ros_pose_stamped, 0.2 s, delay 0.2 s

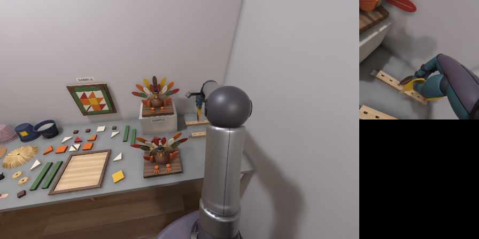R 646 -233 192, 7 -10 -99, 98 -19 8, 0, tips 14 41 124, 24 54 126, 6 56 125, -10 43 55, -22 41 51. Base. Head -20 40. Camera 22 124 682, 72 -26 -64, -34 -94 0
pose: {position: {x: 0.6458, y: -0.2332, z: 0.1919}, orientation: {x: 0.771, y: 0.634, z: -0.005, w: 0.059}}
gripper: {position: 0.0000}
thumb: {thumb_x: 0.0143, thumb_y: 0.0409, thumb_z: 0.1243}
index: {index_x: 0.0236, index_y: 0.0541, index_z: 0.1258}
middle: {middle_x: 0.0060, middle_y: 0.0556, middle_z: 0.1251}
ring: {ring_x: -0.0100, ring_y: 0.0433, ring_z: 0.0555}
little: {little_x: -0.0218, little_y: 0.0414, little_z: 0.0507}
base: {forward: 0.0000, left: 0.0000, turn_left: 0.000}
head: {pan: -0.342, tilt: 0.697}

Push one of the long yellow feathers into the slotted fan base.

pose: {position: {x: 0.6130, y: -0.1185, z: 0.2179}, orientation: {x: 0.772, y: 0.628, z: -0.038, w: 0.090}}
thumb: {thumb_x: 0.0167, thumb_y: 0.0575, thumb_z: 0.1177}
index: {index_x: 0.0216, index_y: 0.0451, index_z: 0.1225}
middle: {middle_x: 0.0055, middle_y: 0.0480, middle_z: 0.1215}
ring: {ring_x: -0.0102, ring_y: 0.0436, ring_z: 0.0552}
little: {little_x: -0.0213, little_y: 0.0414, little_z: 0.0507}
base: {forward: 0.0000, left: -0.0001, turn_left: 0.000}
head: {pan: -0.339, tilt: 0.699}
